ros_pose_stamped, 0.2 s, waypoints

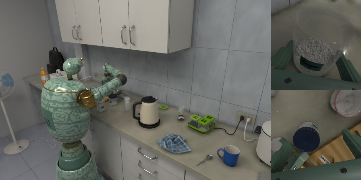R 468 10 194, -1 0 -100, -91 42 1, 100. L 668 13 32, 32 -87 -38, -94 -34 0, 78. Base. Camera -542 -1291 818, 68 64 -37, 68 -74 -3
right_pose: {position: {x: 0.4675, y: 0.0101, z: 0.1943}, orientation: {x: 0.537, y: -0.844, z: -0.002, w: 0.004}}
right_gripper: {position: 0.0999}
left_pose: {position: {x: 0.6681, y: 0.0128, z: 0.0316}, orientation: {x: 0.681, y: -0.476, z: 0.456, w: 0.319}}
left_gripper: {position: 0.0775}
base: {forward: 0.0000, left: 0.0000, turn_left: 0.000}

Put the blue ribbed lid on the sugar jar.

right_pose: {position: {x: 0.4678, y: 0.0101, z: 0.1939}, orientation: {x: 0.539, y: -0.843, z: -0.002, w: 0.003}}
left_pose: {position: {x: 0.6681, y: 0.0128, z: 0.0416}, orientation: {x: 0.682, y: -0.475, z: 0.457, w: 0.317}}
left_gripper: {position: 0.0674}
base: {forward: -0.0006, left: 0.0004, turn_left: 0.000}
